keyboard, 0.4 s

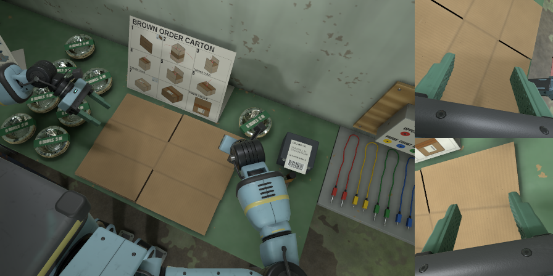R 80 879 361, -11 88 47, 90 29 -33, 60. L -359 859 471, 70 63 -32, -22 -24 -95, 70. Base. Camera 1054, 0 91 41, 100 0 0

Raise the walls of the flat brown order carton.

R> d17 f41 s86 k24 l5 L> a48 f64 w25 i18 e12 j16
